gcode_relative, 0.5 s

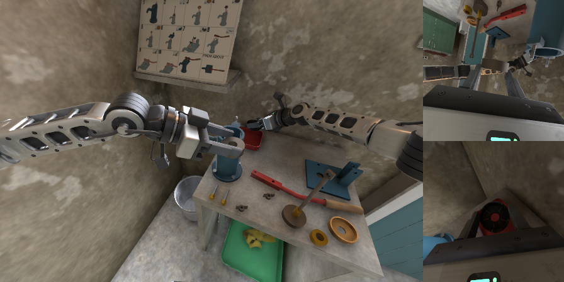R 694 -163 111, 60 55 -59, 68 -73 1, 62. L 379 -27 268, 20 -88 -43, 98 22 0, 51. Base. Head 3 41. Camera 124 5 493, 75 4 -66, 5 -100 0

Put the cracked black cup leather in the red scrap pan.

T1 G91 G1 X-1.2 Y-2.3 Z0.1 A0.0 B0.0 C0.0 S57.8
T2 G91 G1 X0.2 Y-0.4 Z-0.3 A0.0 B0.0 C0.0 S43.3
M100 (base) 0.0 0.0 1.4
